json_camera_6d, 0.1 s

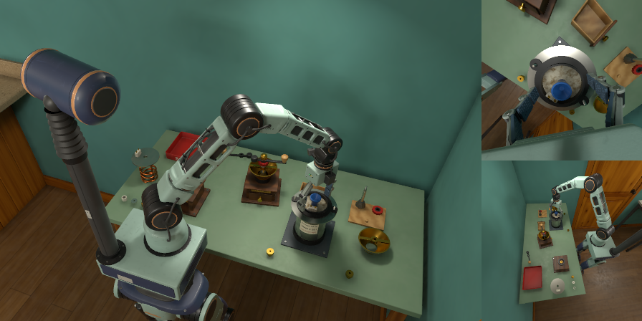R 268 144 1431, -3 73 68, 82 -37 43, 114. Base. Camera 1274, 1 -73 -68
{"arm": {"position": [0.268, 0.144, 1.431], "rotation": [-0.571, -0.571, 0.590, 0.820, -0.375, 0.432], "gripper": 0.114}, "base": [0.000, 0.000, 0.000]}

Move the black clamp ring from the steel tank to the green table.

{"arm": {"position": [0.267, 0.144, 1.431], "rotation": [-0.571, -0.567, 0.594, 0.821, -0.382, 0.425], "gripper": 0.114}, "base": [0.000, 0.000, 0.000]}
